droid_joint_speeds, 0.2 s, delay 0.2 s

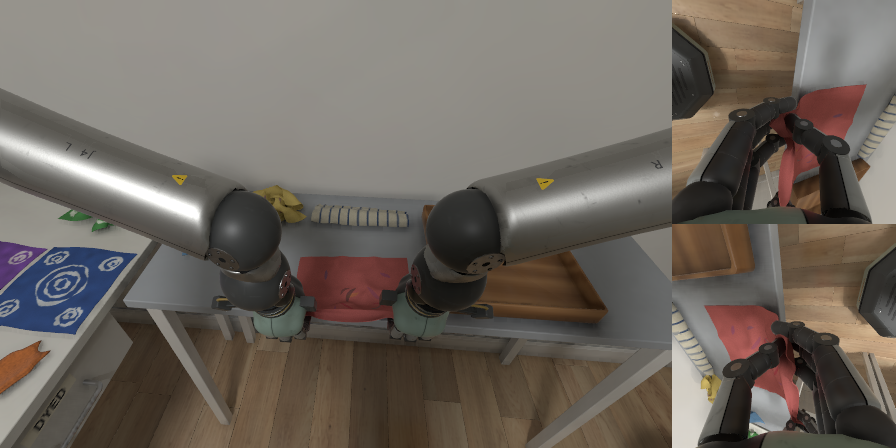R joints 118 24 -115 130 -66 -11 14, 467 -83 61, 37 4 -93, -93 1 -37, 0, tips 0 -4 144, 23 -4 143, 0 10 151, -23 -1 144. L joints 116 28 -116 134 -68 -14 13, 455 111 50, 37 -3 -93, 93 1 37, 0, tips 0 9 145, 23 4 144, 0 -8 149, -23 6 144. Torso joints 615. Base. Camera 139 8 550, 75 7 -65, 9 -100 0

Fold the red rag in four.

[0.06, 0.00, 0.00, -0.40, 0.03, 0.46, -0.37, 1.00, 0.000, 0.000, 0.000, 0.000, 0.000, 0.000, 0.000, 0.000, 0.000, 0.000, 0.000, 0.000, 0.02, 0.06, 0.05, -0.38, 0.04, 0.45, -0.41, 1.00, 0.000, 0.000, 0.000, 0.000, 0.000, 0.000, 0.000, 0.000, 0.000, 0.000, 0.000, 0.000, 0.012, 0.000, 0.000, 0.00]
